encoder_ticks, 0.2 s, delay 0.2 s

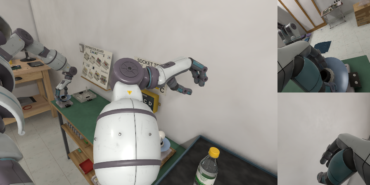R joints 53 66 -4 137 19 -82 54, 649 -430 562, 72 -25 -65, 61 -23 76, 25, tips 21 35 153, 30 80 155, 6 81 155. L joints -37 116 7 77 -45 81 12, 452 699 71, -1 0 -100, 88 48 -1, 52, tips 34 -22 153, 34 -93 155, 8 -95 154. Torso joints 497. Base. Camera 190 -689 772, 57 69 -45, 78 -62 4
2655,2803,1998,3602,2260,1120,2667,25,21,35,153,30,80,155,6,81,155,1631,3369,2124,2928,1535,2973,2183,52,34,-22,153,34,-93,155,8,-95,154,497,0,0,2048

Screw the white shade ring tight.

2659,2802,1994,3601,2259,1118,2665,25,22,35,154,30,81,155,6,80,155,1627,3370,2128,2925,1538,2972,2182,78,14,-6,152,34,-104,155,9,-106,154,497,0,0,2048
